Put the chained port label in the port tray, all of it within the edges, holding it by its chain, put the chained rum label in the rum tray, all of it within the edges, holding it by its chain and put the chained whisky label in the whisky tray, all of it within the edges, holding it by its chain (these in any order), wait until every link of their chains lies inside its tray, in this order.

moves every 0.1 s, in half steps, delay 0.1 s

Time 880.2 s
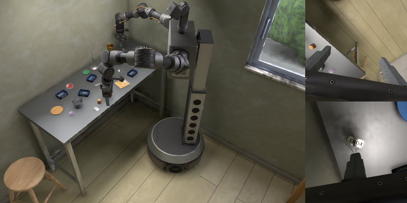C543 R429834800500600500584500446000e483738788 L436776551500600500496500400110e491685528

R505420505
R502414500
R502420500
R500432500
R500452500
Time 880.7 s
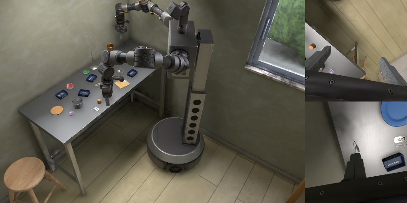C543 R430813802500600500584500446000e488726791 L436776550500600500496500400110e491685528

R500472500
R500488500
hold
hold
hold
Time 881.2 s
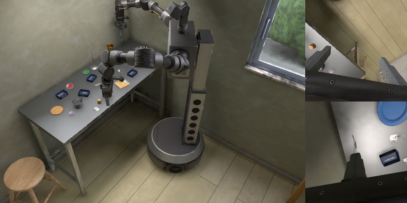C543 R430806802500600500584500447000e488723791 L436776551500600500496500400110e491685528

hold
hold
hold
R500500492e502492500
R500500484
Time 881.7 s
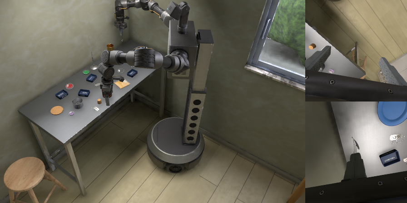C543 R430806802500600500584500446000e488722791 L436776551500600500496500400110e491685528

R499498467
R495498452
R493500434
R491500418
R486500405e479484478
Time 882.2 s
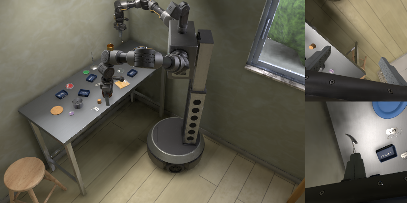C543 R429806792500600500584500446000e488721790 L436776551500600500496500400110e491685528

R483500399e470478468
R477498394
R472498398
R466500399
R463500402
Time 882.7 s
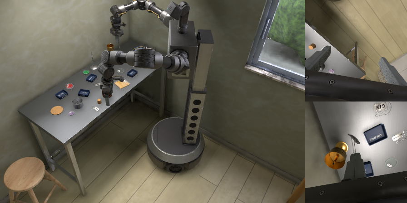C543 R424806765500600500584500446000e480719782 L436776550500600500496500400110e491685528

R457500403
R453500406e450498425
R455500412e452490419
R457500422e459488419
R461498437
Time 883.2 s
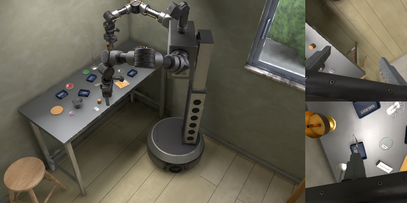C543 R413806741500600500584500446000e466718763 L436776551500600500496500400110e491685528

R468500452
R481500470
R487500480
hold
hold
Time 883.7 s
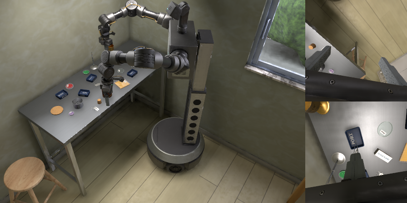C543 R406806729500600500584500446000e460718750 L436776551500600500496500400110e491685528

hold
R500500500
hold
hold
R500508500
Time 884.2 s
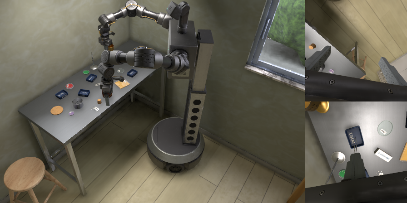C543 R405806729500600500584500446000e460719750 L436776551500600500496500400110e491685528

R500518502
R499536504
R497552505
R499556502
R500550502
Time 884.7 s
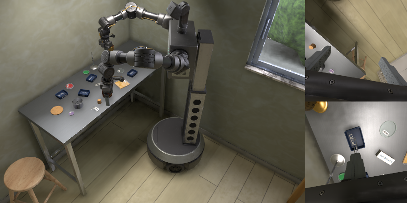C543 R405815729500600500584500446000e459725749 L436776551500600500496500400110e491685528

R500540500
R500534500
R500532500
R500532500
R500532500
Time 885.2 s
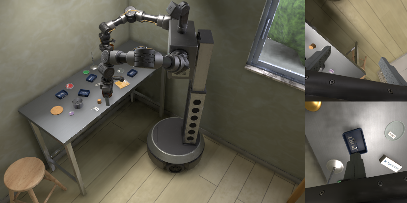C543 R405825729500600500584500446000e458732748 L436776551500600500496500400110e491685528

R500532500
R500532500
R502534500
R500534500500500502500
R500532500
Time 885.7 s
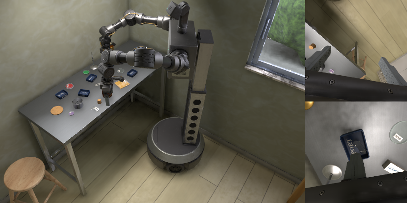C543 R405833729500600500584500446000e458738747 L436776551500600500496500400110e491685528

R500528500
R500522500
R500512500
hold
hold
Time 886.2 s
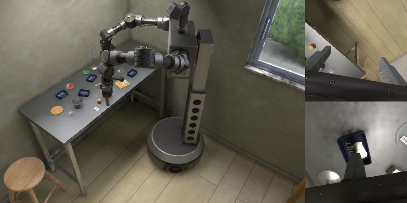C543 R405839729500600500584501446000e458742746 L436776551500600500496500400110e491685528

hold
hold
R500500500500500500534
hold
hold
hold
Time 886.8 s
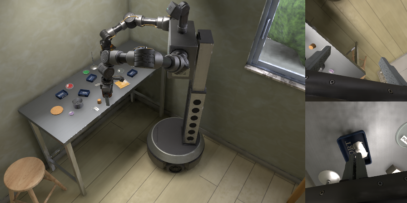C543 R405839729499600500584501446018e458742746 L436776551500600500496500400110e491685528

hold
hold
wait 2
R502492500
R502482500500500498500e500482500
R500464500e500472502
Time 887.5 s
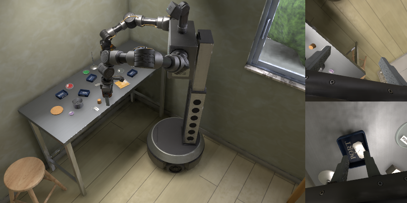C543 R405838729500600500584500447034e458740746 L436776551500600500496500400110e491685528

R500450500e500462508
R500432500
R502426501
R500426500
R500440500
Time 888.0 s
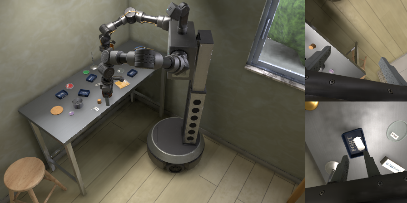C543 R405822729500600500584500447034e459728749 L436776551500600500496500400110e491686528

R500460500
R500476500
R500488500
hold
hold
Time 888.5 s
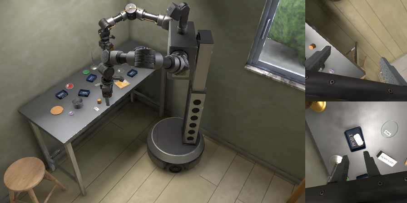C543 R405814729500600500584500446034e459724749 L436776551500600500496500400110e491686528

B500500501
B500500505
B500500513
R500500500 B500500523
R500500498 B500500533
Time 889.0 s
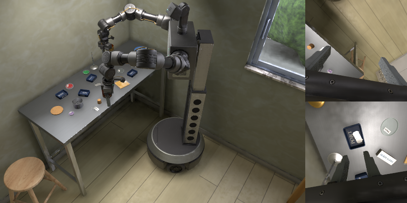C543 R403815725500600500586500449034e458724747 L439776548500600500499500400110e493686527

R499498496 L503500495 B500500541
B500500549
R501498498 B500500556
R501500498 L502500500 B500500562
B500500569
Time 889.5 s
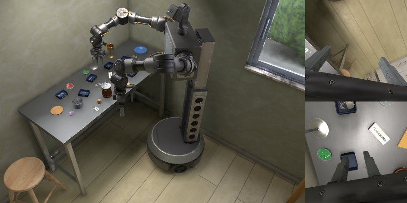C543 R392815695500600500594500465034e444725729 L460776527500600500517500401110e515686517

B500500573
R501498498 L501500498 B500500576
B500500579
B500500581
L502498501 B500500581
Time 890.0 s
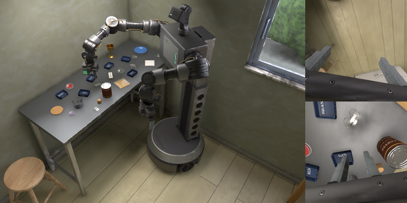C543 R388815639500600500600500496034e425725684 L505776500500600500547500412110e564686509

B500500580
B500500578
B500500575
B500500571
B500500565
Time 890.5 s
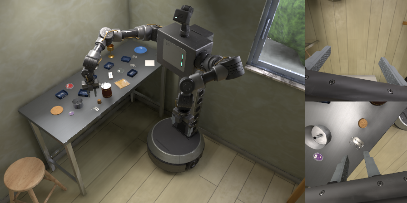C543 R399815589500600500597500525034e422725643 L551776490500600500570500429110e605686515

B500500559
L498500500 B500500551
R499500502 B500500544
B500500535
R497500503 L497498503 B500500527
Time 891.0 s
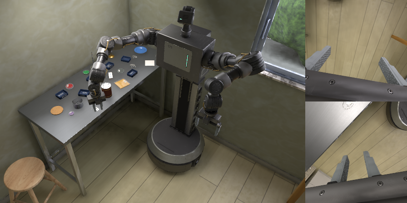C543 R414815560500600501591500542034e427725617 L581776490500600500582500443110e630686525

B500500518
R497500505 L496498501 B500500508
B503500502
B511500499
B520500499
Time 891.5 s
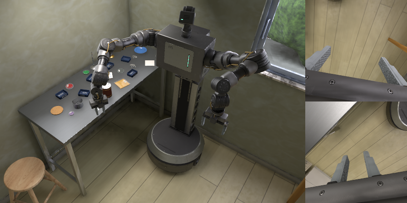C543 R416814555500600500589500545034e426724611 L586775490500600500584500446110e633686526

B528500500
B536500500
B544500500
B551500500
B556500500
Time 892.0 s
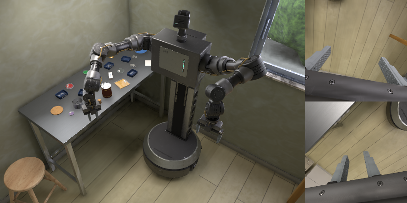C543 R406814539500600500589500545034e418725599 L576776475500600500584500446110e624686513

B560500500
B564500500
B567500500
B568500501
B568500501
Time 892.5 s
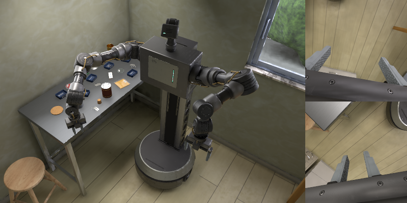C543 R385815507500600500589500545034e396725564 L555776443500600500584500446110e602686479

R500500500 B567500500
B564500500
B560500500
B556500501
B551500501
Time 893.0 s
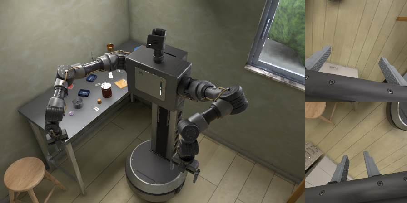C543 R368815481500600500589500545034e381725540 L538776416500600500584500446110e587686455

B544500500
B536500500
B529500500
B520500500
B511500500
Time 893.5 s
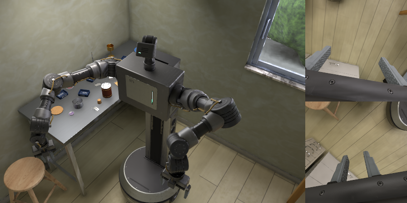C543 R357815462500600501589499545034e368725520 L526776398500600500584500446110e574686435

B503500499
B500500494
B499500487
B500500479
L494500499 B500500472
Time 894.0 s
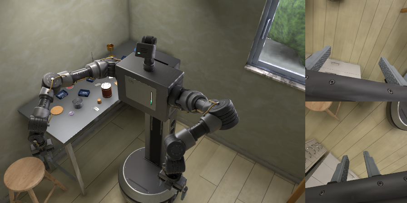C543 R354814467500600500591500542034e366725524 L521776397500600500582500443110e569686432

R496502501 L494500499 B500500465
B500500459
R499498504 B500500453
B500500447
L498500500 B500500442
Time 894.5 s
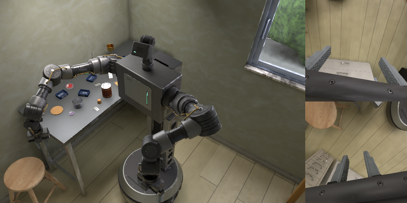C543 R340814493500600500596500527034e362725547 L494776396500600500572500430110e547686423

B500500436
B500500431
R499500504 L499498502 B500500427
B500500424
B500500422
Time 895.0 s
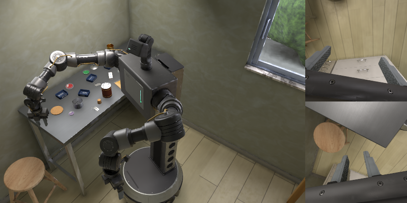C543 R329815533500600500600500504034e362725576 L455776403500600500554500416110e518686416

B500500419
L500500500 B500500417
B500500416
B500500416
B500500417
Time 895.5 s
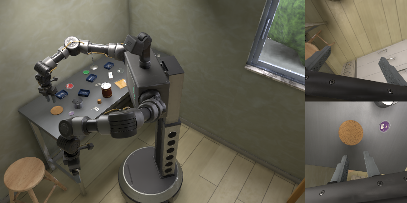C543 R330815593500600500595500470034e378725627 L405776428500600500522500402110e464686421

B500500418
B500500417
B500500420
B500500423
B500500427
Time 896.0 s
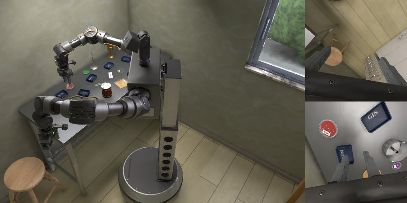C543 R348815644500600500582500442034e404725661 L370776464500600500491500400110e424686439

B500500432
B500500435
L501500498 B500500439
R500500498 B500500446
L501500498 B500500451
